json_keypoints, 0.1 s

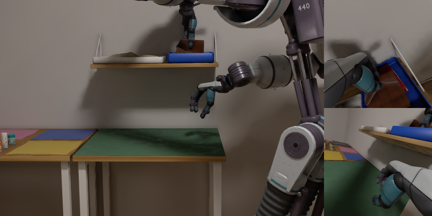R 513 -152 899, 34 19 -92, 93 -20 31, 44, tips 21 26 153, 30 90 155, 6 90 154. L 691 -305 1187, -8 8 -99, -71 70 11, 0, tips 21 -45 154, 30 -63 155, 5 -59 154. Base. Camera -784 1398 1202, 69 -71 -14, -72 -70 -1
{"right": {"points": [471.8, -173.8, 1009.6, 483.4, -145.1, 889.4, 542.5, -158.0, 908.8], "thumb": [20.9, 26.2, 153.2], "index": [29.7, 90.1, 154.5], "middle": [5.9, 90.4, 154.0]}, "left": {"points": [699.9, -314.3, 1305.9, 683.6, -297.7, 1187.7, 697.7, -311.7, 1185.5], "thumb": [21.2, -44.7, 153.8], "index": [29.7, -63.0, 155.0], "middle": [5.1, -59.5, 154.0]}, "base": [0.0, 0.0, 0.000]}

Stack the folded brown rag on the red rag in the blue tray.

{"right": {"points": [472.1, -173.7, 1009.4, 483.7, -145.0, 889.2, 542.7, -157.9, 908.6], "thumb": [21.1, 26.9, 153.2], "index": [29.7, 89.3, 154.5], "middle": [5.9, 89.7, 154.0]}, "left": {"points": [701.3, -315.6, 1302.5, 686.5, -300.5, 1183.9, 701.0, -314.9, 1182.0], "thumb": [23.2, -65.0, 147.1], "index": [28.9, -48.7, 149.4], "middle": [6.0, -54.1, 151.2]}, "base": [0.0, 0.1, 0.000]}
